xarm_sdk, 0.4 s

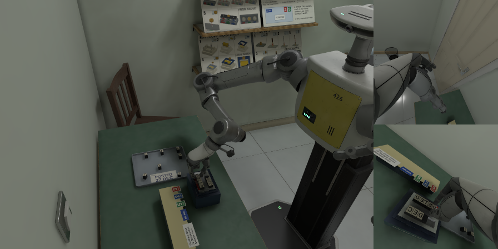R 551 -137 100, 0 1 -100, 99 -16 -1, 4, tips 16 35 134, 17 63 136, 7 48 68, -11 46 60. L 501 379 583, 68 -32 -66, -19 -94 27, 104, tips 9 10 133, 25 -112 135, 6 -113 135, -11 -113 131. Base. Camera 888 542 939, -31 -73 -61, -92 39 0
right.set_servo_cartesian([550.8, -136.9, 100.1, -179.7, -0.3, 80.7])
right.set_gripper_position(35)
right.move_thumb(16.1, 35.3, 133.9)
right.move_index(17.0, 63.0, 135.6)
right.move_middle(7.3, 48.5, 67.6)
right.move_ring(-10.8, 46.2, 60.0)
left.set_servo_cartesian([501.2, 378.8, 583.2, 157.8, -44.6, 4.8])
left.set_gripper_position(850)
left.move_thumb(8.8, 9.9, 133.1)
left.move_index(24.9, -112.5, 134.8)
left.move_middle(6.5, -112.5, 135.3)
left.move_ring(-11.4, -113.3, 131.3)
base.move(0.0, 0.0, 0.0)

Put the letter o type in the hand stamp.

right.set_servo_cartesian([550.9, -136.9, 99.2, -179.8, 0.0, 80.7])
right.set_gripper_position(62)
right.move_thumb(15.7, 32.3, 134.2)
right.move_index(17.2, 64.9, 135.8)
right.move_middle(7.2, 48.1, 68.3)
right.move_ring(-10.8, 46.3, 59.9)
left.set_servo_cartesian([501.2, 378.8, 583.2, 157.8, -44.6, 4.7])
base.move(0.0, 0.1, 0.0)
